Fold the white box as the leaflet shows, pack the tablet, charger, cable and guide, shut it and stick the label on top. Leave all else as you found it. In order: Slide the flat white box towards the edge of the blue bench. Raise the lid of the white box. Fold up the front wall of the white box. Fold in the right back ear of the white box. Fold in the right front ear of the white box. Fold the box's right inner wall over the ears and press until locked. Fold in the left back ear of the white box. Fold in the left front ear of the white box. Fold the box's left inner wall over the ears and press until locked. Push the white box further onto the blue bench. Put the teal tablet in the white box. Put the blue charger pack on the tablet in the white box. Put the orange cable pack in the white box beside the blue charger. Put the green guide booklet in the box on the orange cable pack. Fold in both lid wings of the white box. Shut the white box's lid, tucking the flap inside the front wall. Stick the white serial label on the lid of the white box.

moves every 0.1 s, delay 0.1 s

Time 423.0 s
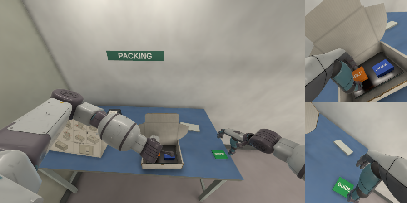C536 R622664349500600502499498600100t521498653i530618654m506618654e662580218 L502674342499600500498500400044t522475653i530411654m506410654e399577345 E517536

L499520501e502511498
L500513499e501507499
L500507500t500495499i500503500m500501500
L500504500t500499500i500501500m500501500
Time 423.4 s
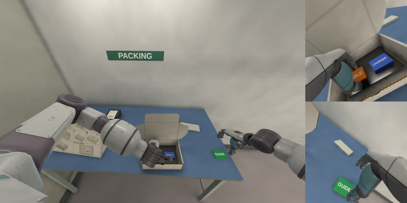C536 R622664348500600502499498600100t521498653i530618654m506618654e662579217 L501684342500600500498500400044t522475653i530411654m506410654e400582344 E517536

Lt500501500i500499500m500499500
hold
Lt500501500i500499500m500499500
Lt500502500i500498500m500499500
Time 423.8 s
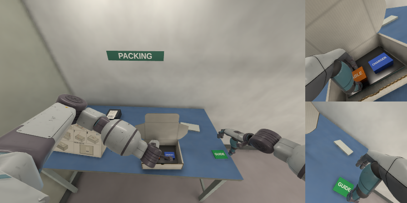C536 R622664348500600502499498600100t521498653i530618654m506618654e662580218 L502685342500600500498500400046t521476653i530410654m506409654e401583345 E517536

Lt500506500i500494500m500495500
Lt500509500i500491500m500491500
L499500499t500509500i500490500m500491500
L499496499t500508500i500492500m500493500
L500487500t500502500
